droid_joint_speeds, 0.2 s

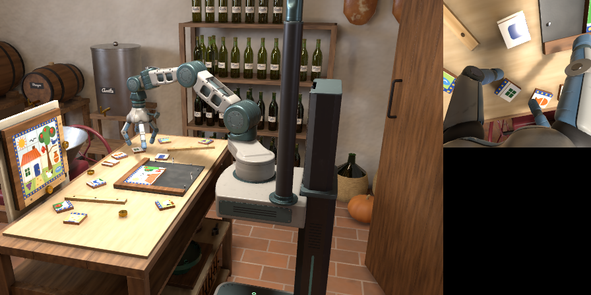R joints 61 -46 50 60 -4 69 -44, 632 -270 896, 2 2 -100, 84 54 3, 78, tips 0 -49 158, 124 0 138, 0 48 158, -124 0 138. Torso joints 571. Base. Camera -165 1301 1510, 24 -90 -35, -97 -26 0

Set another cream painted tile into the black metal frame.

[-0.52, 0.72, 0.50, -0.85, 0.25, 0.42, -0.76, 0.52, 0.000, 0.000, 0.000, 0.000, 0.000, 0.000, 0.000, 0.000, 0.000, 0.000, 0.000, 0.000, 0.000, 0.000, 0.000, 0.00]
